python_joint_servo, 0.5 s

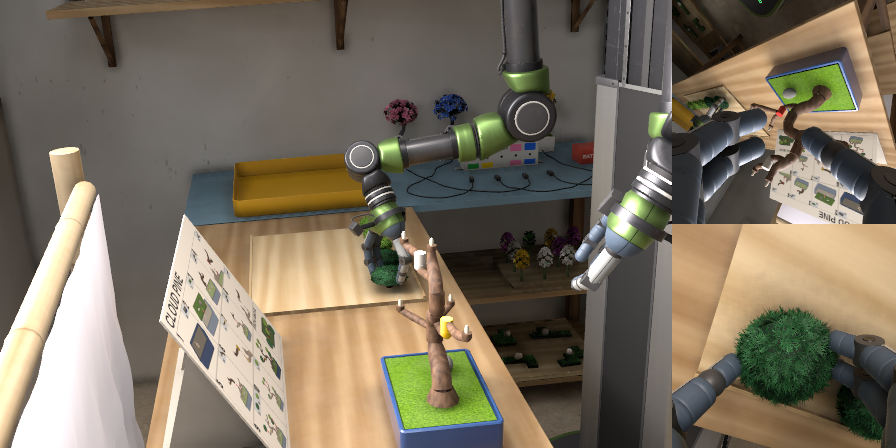R joints 24 -12 95 33 -105 58, 335 -272 46, 0 0 -100, 17 -99 0, 60, tips 0 -38 144, 12 39 146, -12 40 146. L joints 47 4 119 32 -104 -164, 398 381 305, 3 -64 -77, 79 48 -38, 26, tips 0 22 145, 12 -21 147, -12 -21 146. Torso joints 722. Base. Camera 1070 1118 734, -38 -86 -34, -90 43 -6
right.servo_j([0.427, -0.214, 1.658, 0.583, -1.835, 1.019])
right.gripper.move(0.060)
right.move_thumb(0.000, -0.038, 0.144)
right.move_index(0.012, 0.039, 0.146)
right.move_middle(-0.012, 0.040, 0.146)
left.servo_j([0.812, 0.062, 2.073, 0.552, -1.820, -2.863])
left.gripper.move(0.026)
left.move_thumb(0.000, 0.022, 0.145)
left.move_index(0.012, -0.021, 0.147)
left.move_middle(-0.012, -0.021, 0.146)
torso.move(0.722)
base.move(0.000, 0.000, 0.000)

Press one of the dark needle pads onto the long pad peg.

right.servo_j([0.428, -0.236, 1.829, 0.611, -1.958, 1.107])
right.gripper.move(0.045)
right.move_thumb(0.000, -0.006, 0.135)
right.move_index(0.012, 0.011, 0.140)
right.move_middle(-0.012, 0.011, 0.140)
left.gripper.move(0.025)
left.move_thumb(0.000, 0.022, 0.146)
